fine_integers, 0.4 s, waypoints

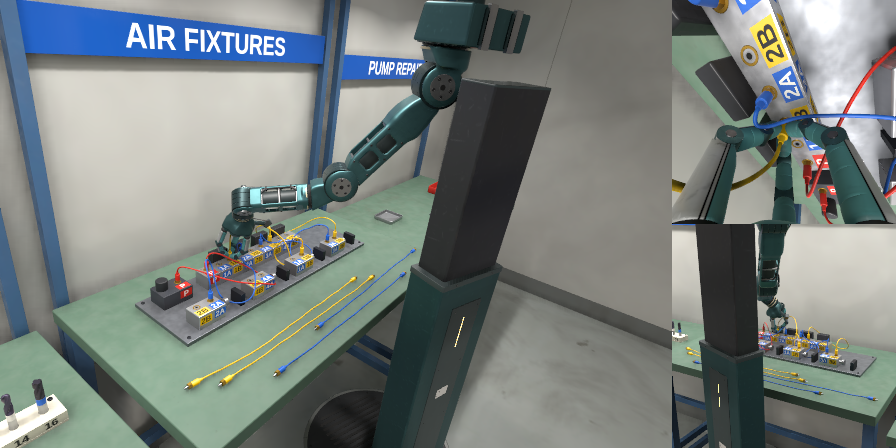R 418 386 78, 21 15 -97, -80 59 -9, 6, tips 0 -12 150, 9 5 150, -9 5 151. Base. Camera -656 835 730, 72 -56 -41, -57 -81 12
41766,38611,7760,-13163,25622,511,586,0,-1200,15034,944,545,15013,-935,540,15081,0,0,0

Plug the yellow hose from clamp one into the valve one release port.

41768,38630,7863,-13176,25655,547,3038,0,1396,13338,-2253,-1353,12230,2369,-1362,12187,-5,0,-3
